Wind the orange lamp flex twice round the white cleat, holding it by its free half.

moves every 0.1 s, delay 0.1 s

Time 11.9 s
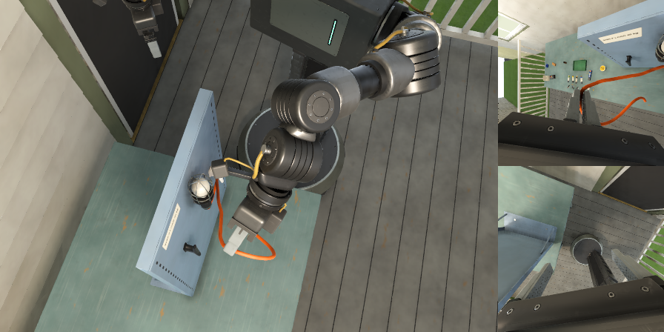C569 R437722428501600505472495596110e428646487 L492693284458576451535564569006e567658359

L519556455502499500500e504537468
L520560459503499500500e506538470
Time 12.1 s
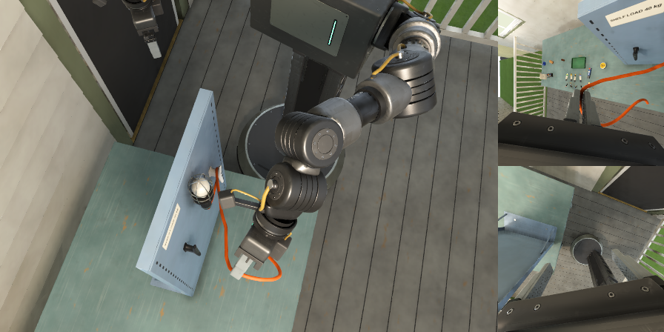C569 R438722428501600505472495596110e428646487 L495703275458577452535562570006e567666353

L522564464504499500500e512536472
L524567468504499500500e516535473
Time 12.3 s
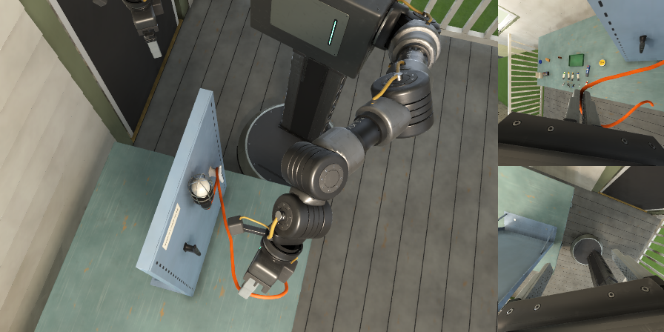C569 R438722428501600505472495596110e428646487 L499715269458579455535560572006e569673347

L527569474505499499500e519534475
L527571479505499499500e521535477
